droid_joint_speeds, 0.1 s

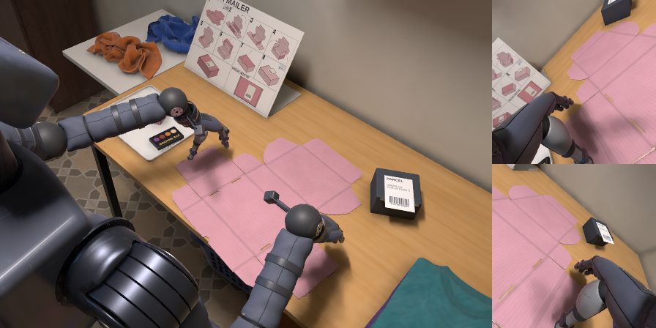R joints 8 14 -2 108 6 -83 16, 515 -278 848, -7 2 -100, 98 -18 -7, 96, tips 15 -12 123, 21 106 124, 4 106 125, -13 107 122, -28 104 102. L joints 40 21 -43 80 32 -67 15, 623 122 853, -7 3 -100, -93 35 8, 96, tips 15 12 123, 21 -106 124, 4 -106 125, -13 -107 122, -28 -104 102. Torso joints 752. Base. Camera -72 -449 1752, 58 37 -73, 57 -82 4

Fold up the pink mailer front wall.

[0.03, 0.01, 0.01, -0.08, 0.02, 0.06, -0.02, 0.00, 0.000, 0.000, 0.000, 0.000, 0.000, 0.000, 0.000, 0.000, 0.000, 0.000, 0.000, 0.000, 0.000, 0.000, 0.000, 0.03, -0.04, 0.00, -0.18, 0.03, 0.12, -0.09, 0.00, 0.000, 0.000, 0.000, 0.000, 0.000, 0.000, 0.000, 0.000, 0.000, 0.000, 0.000, 0.000, 0.000, 0.000, 0.000, 0.000, 0.000, 0.000, 0.00]
